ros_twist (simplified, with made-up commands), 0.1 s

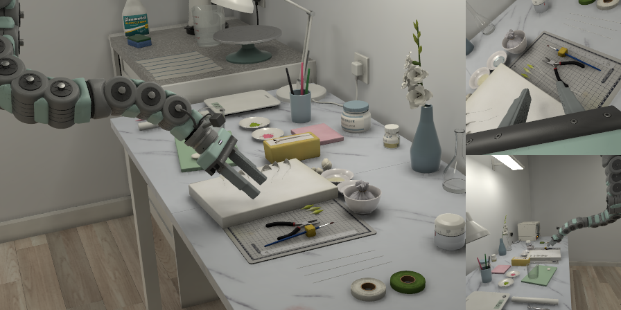R 581 -303 86, 62 -35 -70, -60 -79 -13, 50. Base. Camera 42 -1822 829, 28 88 -38, 94 -33 -7

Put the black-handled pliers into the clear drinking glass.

twist: {linear: {x: -0.038, y: -0.116, z: -0.029}, angular: {x: -0.41, y: 0.00, z: 0.36}}
gripper: {position: 0.050}
cmd_vel: {linear: {x: 0.000, y: 0.000}, angular: {z: 0.00}}
